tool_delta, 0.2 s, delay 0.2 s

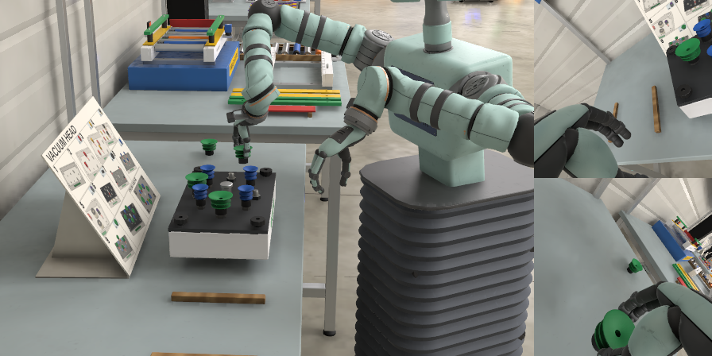R -61 644 1817, 0 100 0, -36 0 93, 33, tips 13 15 104, 20 60 106, 5 61 105. L 121 532 1316, 0 100 0, 85 0 53, 43, tips 13 -11 104, 20 -67 105, 5 -67 105. Base. Camera 750, 0 37 93, 100 0 0

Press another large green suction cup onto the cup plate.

R520419453501500483501t500499500i500499500m501501500 L500500500500500500501t500500500i500500500m500500500 B500500500
